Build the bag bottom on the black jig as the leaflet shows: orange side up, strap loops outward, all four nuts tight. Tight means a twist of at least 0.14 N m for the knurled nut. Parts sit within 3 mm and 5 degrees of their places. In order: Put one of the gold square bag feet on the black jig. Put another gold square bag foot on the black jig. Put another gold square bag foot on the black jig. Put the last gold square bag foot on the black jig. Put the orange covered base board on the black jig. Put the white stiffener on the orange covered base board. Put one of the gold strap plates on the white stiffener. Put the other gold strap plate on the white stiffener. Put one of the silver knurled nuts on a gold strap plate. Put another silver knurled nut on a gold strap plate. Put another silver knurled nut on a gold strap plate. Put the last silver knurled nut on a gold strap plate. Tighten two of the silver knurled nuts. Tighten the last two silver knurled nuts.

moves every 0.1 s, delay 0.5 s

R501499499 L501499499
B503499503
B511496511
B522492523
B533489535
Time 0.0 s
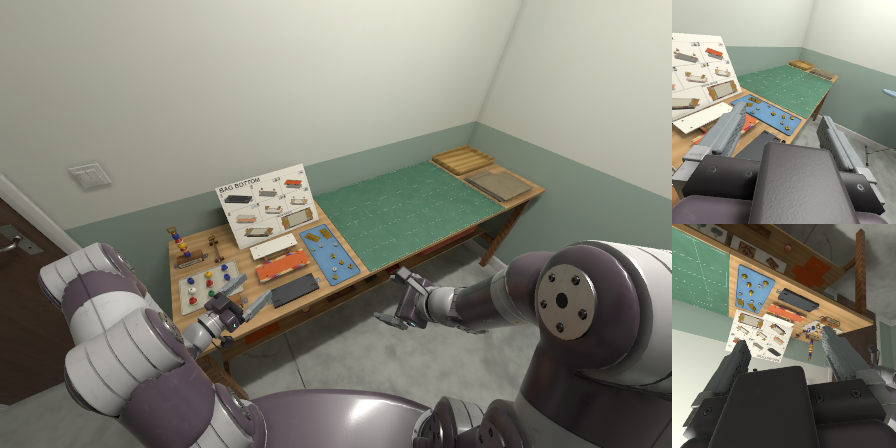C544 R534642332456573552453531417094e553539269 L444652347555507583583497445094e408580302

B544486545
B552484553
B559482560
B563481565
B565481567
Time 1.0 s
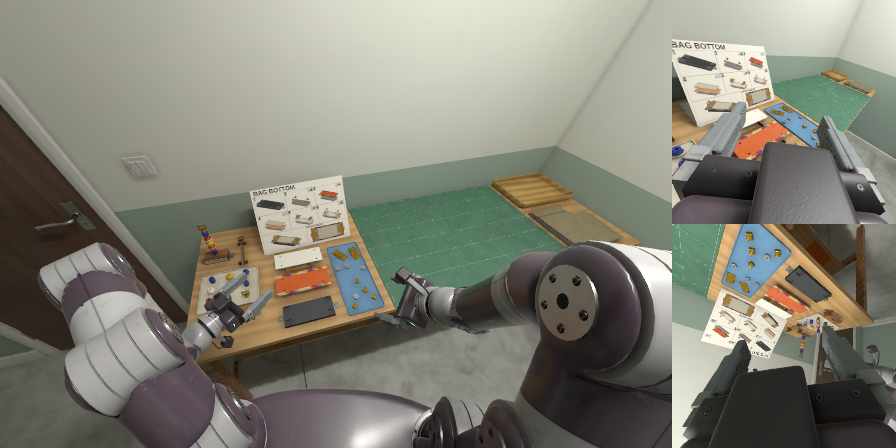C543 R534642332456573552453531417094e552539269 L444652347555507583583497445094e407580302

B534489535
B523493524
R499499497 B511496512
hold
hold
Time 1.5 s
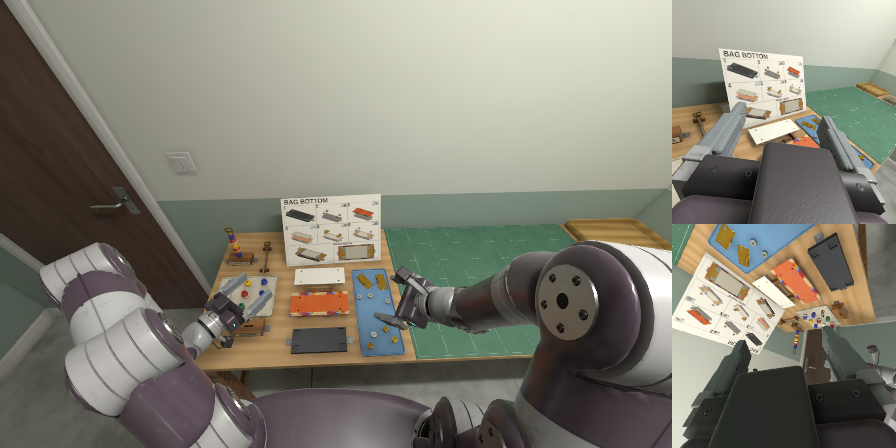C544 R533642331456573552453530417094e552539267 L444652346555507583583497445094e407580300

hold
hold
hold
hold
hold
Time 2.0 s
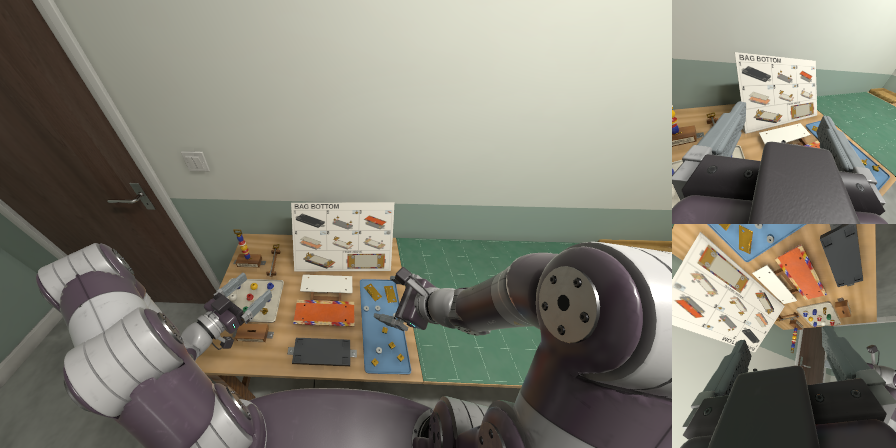C544 R534642331456573552453531417094e553539268 L444652346555507583583497445094e407580302

hold
hold
hold
hold
R501502500499498498460 L500500500499499503500
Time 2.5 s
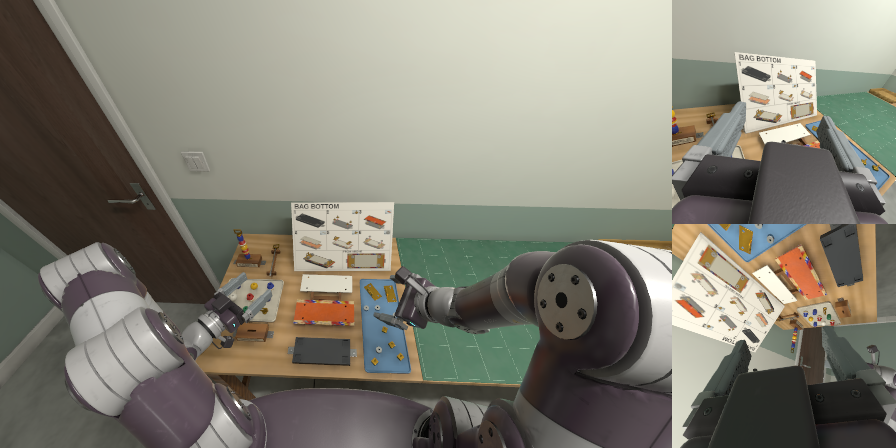C544 R534642332456573552453531417094e553539268 L444652347555507583583497445094e407580302

R502505499499495496460 L500501500498498506500
R503509499498491494460e501506504 L499503500496497509500e503494499
R504512499497489492464 L498504501494496513500
R504514500496487490500 L497504501493495515500e519477494
R505515500496486489500 L497504501493495516500
R505515500496485489500 L497505501493494517500
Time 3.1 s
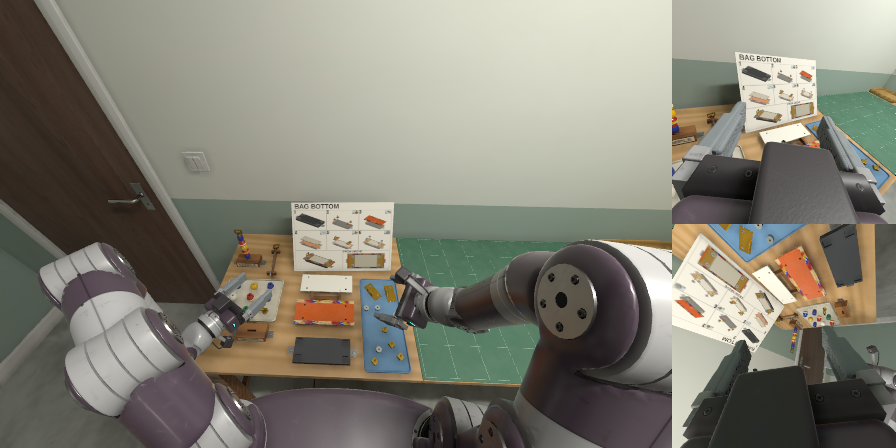C544 R534643332456574551455531416071e553539270 L444652347554509584584499446094e409578302

R505515500496485489500 L496504501493494517500
R505515500496485489500 L495504501493495517500
R505515499497485489500 L495504501493495517500
R505515500498485489500 L495505500492494516500
R505515500499485490500 L495504499491493515500
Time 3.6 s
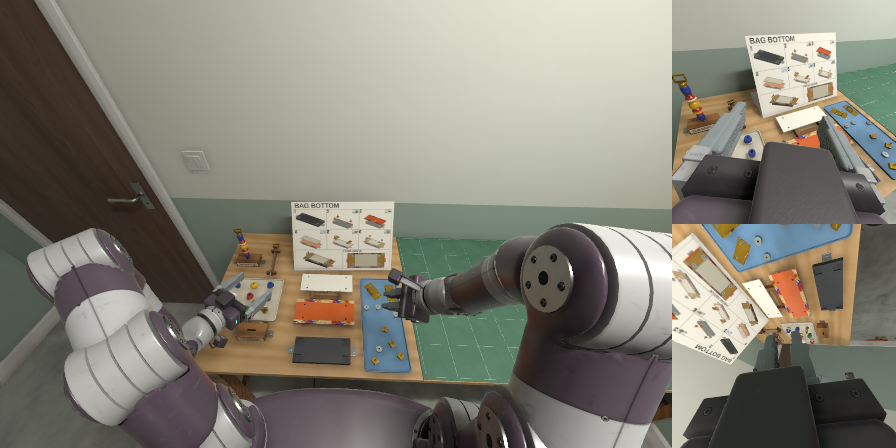C544 R535649332460584536480531407020e553541278 L442654348542530585587514452094e417567300

R505515500500484490500 L495504499489493514500
R505514501500484490500 L494505499488493514500
R505514501500484490500 L493505500488492513500
R505514501500484490500 L493504500488492513500
R505514501501484490500 L493504499487492513500
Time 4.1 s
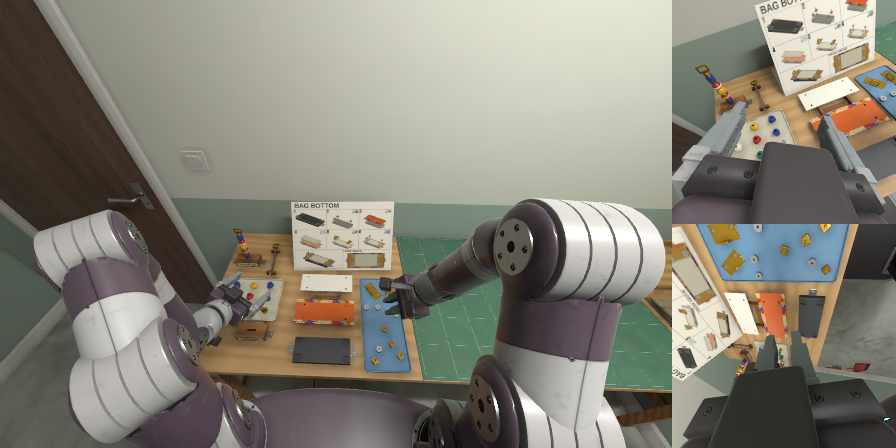C544 R538658332470593522513526404020e553543288 L440657348521551583584533458094e429557298

R505514502501485490500 L493503499487492512500
R505514501501484491500 L494504498486492507500
R505514501502484492500 L494505499484491503500
R504514502503483492500 L494506498483491501500
R504514503503483492500 L496505498483492499500
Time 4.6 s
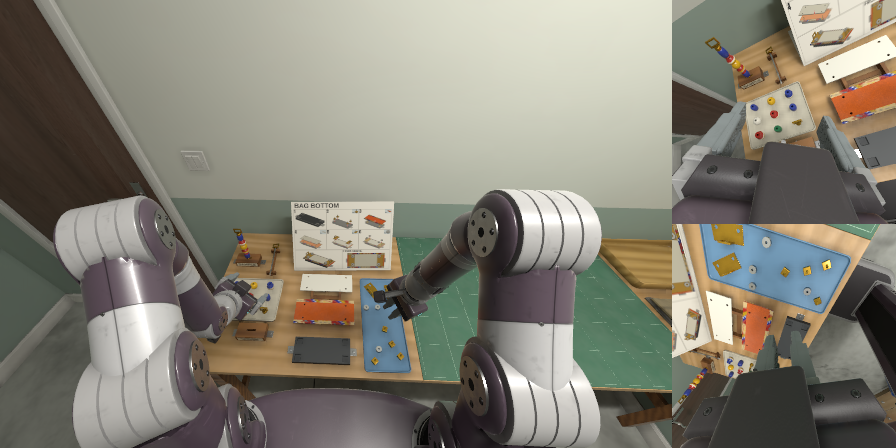C544 R540666333482597514544521413020e550547296 L436660348496570572580545461094e443551296

R504514502503483493500 L497505499485494495500
R504514502504483494500 L499505500487496490500
R504513502504483494500 L500505500490498486500
R504513502504483493500 L500504499492499484500
R504514502504483493500 L501502497492500484500
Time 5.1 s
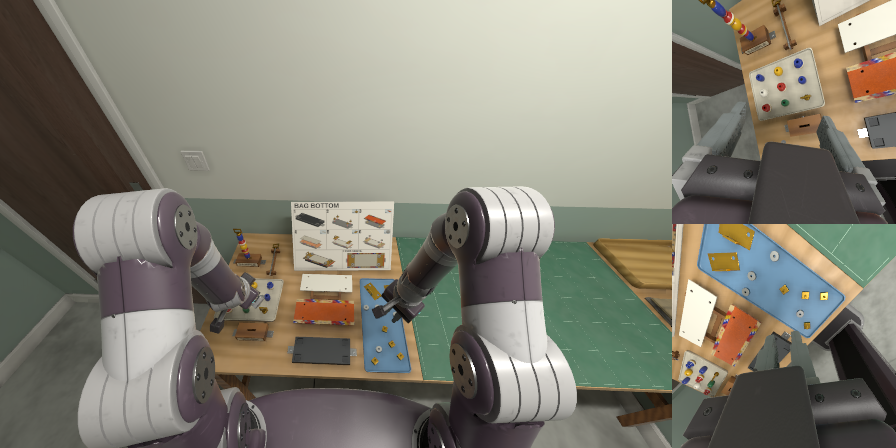C544 R542674335493599514571514431020e547552304 L433662348481586548582540461094e449548297

R504514503504483494500 L502503498493501485500
R504514504504482496500 L501513500496500490500
R503514504505482498500 L499523501
R503513502505482498500 L499524500
R503513502505482498500 L499519499
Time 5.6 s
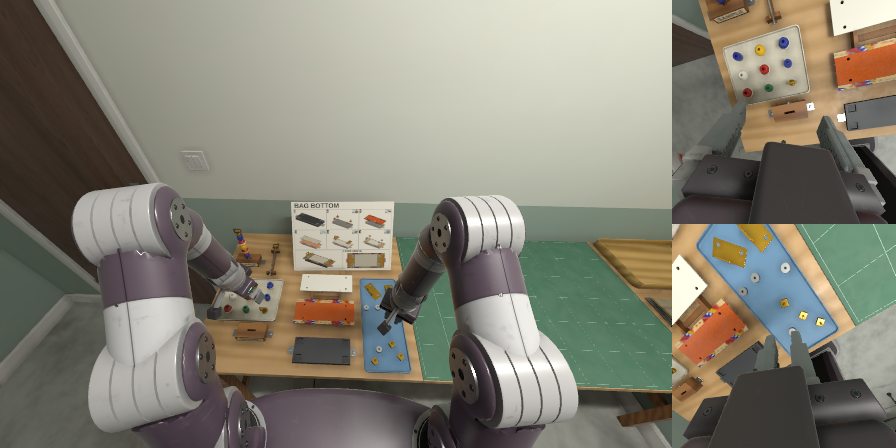C544 R544681337500598519590508457020e546559306 L433665348499596529590513459094e443550299

R503513502505482498500 L499510499500500500500
R502512502505482498500 L500503499
R501512502504483498500
R501513501504484498500
R502519501503490499500
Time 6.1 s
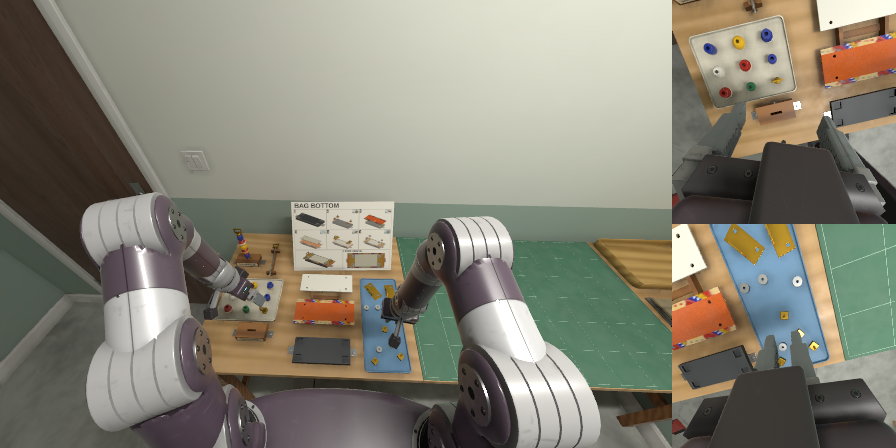C544 R546689339499596526599504489020e548567305 L433674349511597524591500458094e438558304

R502525501502496500500
R501525501
R501520500500500500500
R501511499
hold
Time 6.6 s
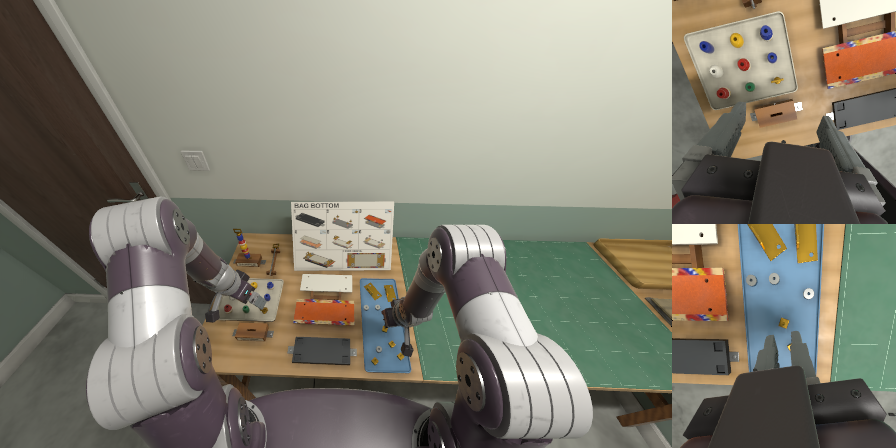C544 R546697340493594533598500520020e550575310 L433676349511597524591500458094e438559305

hold
hold
hold
hold
R500499499
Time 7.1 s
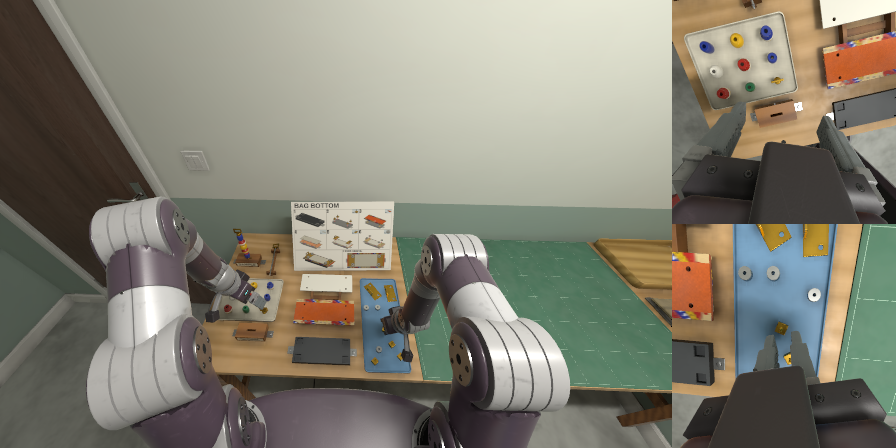C544 R547707341493594533598500522020e551583314 L433676348511597524591500458094e438559304

L501499498
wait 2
R501499499
hold
R499502501
R497507504500499500500
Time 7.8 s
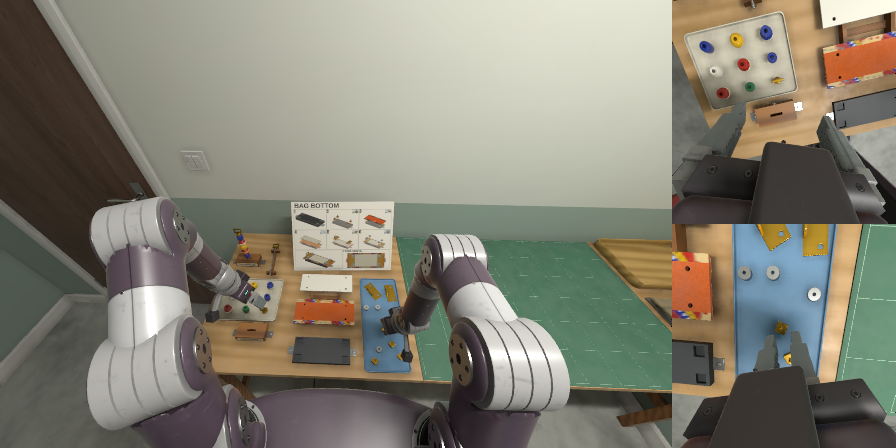C544 R547707341493594533598500521020e551583314 L433676348511597523591500458094e438559305

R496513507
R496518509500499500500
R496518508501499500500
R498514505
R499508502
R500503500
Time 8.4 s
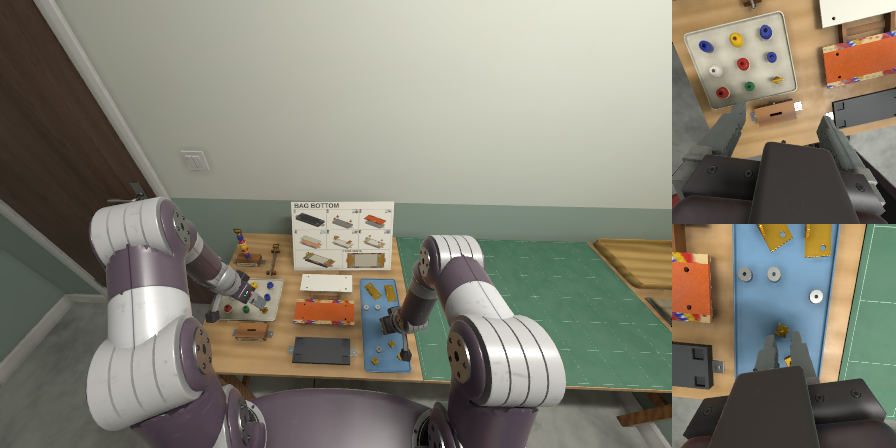C544 R546710343492594533598500522020e550586315 L433676348511597524591500458094e438559305

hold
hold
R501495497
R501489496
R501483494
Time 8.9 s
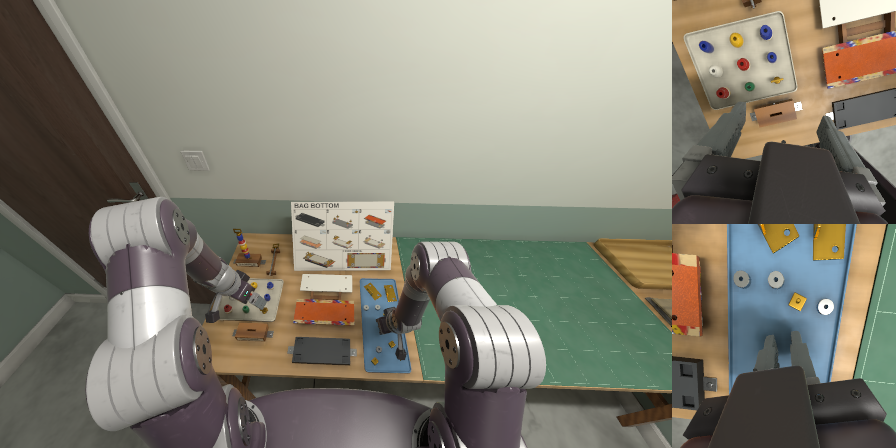C544 R544716345492594533597500523020e549593318 L433676348511597524591500458094e438559304

R502480492499500500500
R502482492
R501487494
R501493497
hold
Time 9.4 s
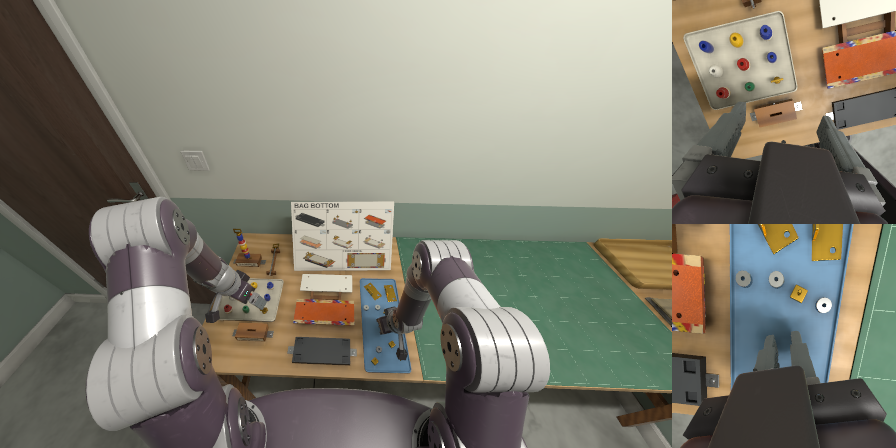C544 R545712344492594534597500523020e549589316 L433676348511597523591500458094e438559304

hold
hold
R499494497
R497490493
R493491483500502500500
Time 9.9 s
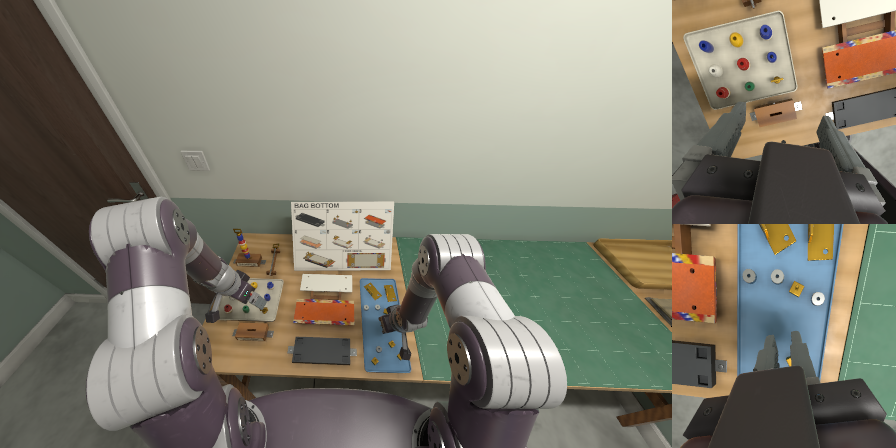C544 R545707342492594533597500523020e550583314 L433676348511597523591500458094e438559305

R488496471499505500500
R483499463499506500500
R481500459499506500500
R482501460499505500500
R485503465499505500500
R490506476499504500500
